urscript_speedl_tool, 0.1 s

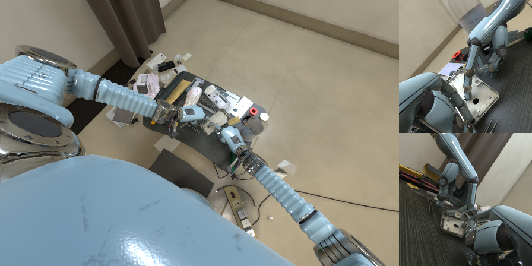R 103 653 238, -18 97 15, -36 -21 91, 0, tips 34 119 86, 32 167 127, 6 63 69, -9 58 62, -21 58 56. L -1 632 297, -7 100 -3, -92 -7 -38, 0, tips 17 -75 126, 19 -104 128, 5 -69 81, -9 -63 72, -21 -61 63. Camera 925, 0 93 36, 100 0 0

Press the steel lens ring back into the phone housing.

speedl(in_tool([0.000, 0.000, 0.000, 0.00, 0.00, 0.00]), a=5) # right
rq_move(255) # right
set_thumb([0.000, 0.000, 0.000]) # right
set_index([0.000, 0.000, 0.000]) # right
set_middle([0.000, 0.000, 0.000]) # right
set_ring([0.000, 0.000, 0.000]) # right
set_little([0.000, 0.000, 0.000]) # right
speedl(in_tool([0.009, -0.008, 0.005, 0.00, 0.00, 0.00]), a=5) # left
rq_move(254) # left
set_thumb([0.000, 0.000, 0.000]) # left
set_index([0.000, 0.000, 0.000]) # left
set_middle([0.000, 0.000, 0.000]) # left
set_ring([0.000, 0.000, 0.000]) # left
set_little([0.000, 0.000, 0.000]) # left
